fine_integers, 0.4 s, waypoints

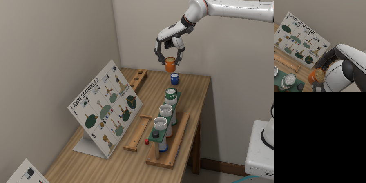R 574 -25 331, 0 -1 -100, 100 -1 0, 39, tips 22 34 177, 34 94 178, 9 95 178, -14 61 80, -31 59 72. Base. Camera 147 1163 1046, 38 -73 -57, -91 -40 -9
57403,-2544,33071,22231,22064,-79,3886,2159,3427,17656,3361,9389,17790,894,9498,17774,-1409,6141,7967,-3112,5949,7192,0,0,0

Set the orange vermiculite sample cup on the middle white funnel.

56013,6454,31839,22153,22173,3,2420,2259,4921,17355,3262,8730,17620,871,8824,17593,-1427,6175,7941,-3055,5949,7188,9,11,0
